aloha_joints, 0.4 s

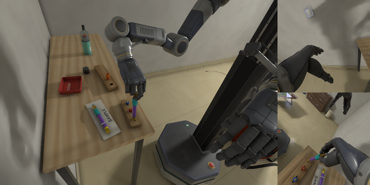R joints -22 52 9 52 33 -103 -84, 514 62 953, 0 3 -100, -33 94 3, 9, tips 15 34 124, 23 55 125, 6 59 125, -10 40 62, -21 40 56. L joints 33 -1 -1 141 9 -87 11, 378 331 1043, 34 -7 -94, -78 -58 -24, 96, tips 15 12 123, 21 -106 124, 4 -106 125, -13 -107 122, -28 -104 102. Torso joints 644. Base. Camera 629 454 1323, -23 -71 -66, -97 25 7
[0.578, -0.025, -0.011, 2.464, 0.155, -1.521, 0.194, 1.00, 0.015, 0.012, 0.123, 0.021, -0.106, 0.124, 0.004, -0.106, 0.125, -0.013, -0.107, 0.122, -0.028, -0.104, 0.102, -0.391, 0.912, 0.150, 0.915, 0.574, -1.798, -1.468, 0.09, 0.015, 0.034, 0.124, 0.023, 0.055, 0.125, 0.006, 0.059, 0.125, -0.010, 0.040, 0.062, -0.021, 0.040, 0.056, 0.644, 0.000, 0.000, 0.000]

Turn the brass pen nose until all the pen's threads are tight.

[0.577, -0.027, -0.012, 2.462, 0.153, -1.517, 0.195, 1.00, 0.015, 0.012, 0.123, 0.021, -0.106, 0.124, 0.004, -0.106, 0.125, -0.013, -0.107, 0.122, -0.028, -0.104, 0.102, -0.567, 0.616, 0.264, 1.419, 0.290, -1.494, -0.685, 0.00, 0.017, 0.049, 0.119, 0.023, 0.050, 0.123, 0.006, 0.050, 0.121, -0.010, 0.041, 0.058, -0.021, 0.040, 0.053, 0.645, 0.000, 0.000, 0.000]
